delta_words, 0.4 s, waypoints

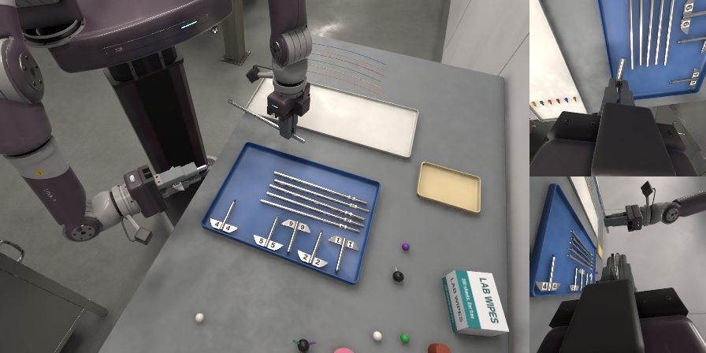R -152 547 379, 87 0 48, -6 -99 12, 9. L 54 583 529, 3 100 -6, -64 -3 -77, 9. Base. Camera 717, 0 83 56, 100 0 0

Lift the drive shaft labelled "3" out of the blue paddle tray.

R right 0 close 9 L right 6 up 6 near 3 tipnear 12 ccw 12 tipright 5 close 9 B500500500
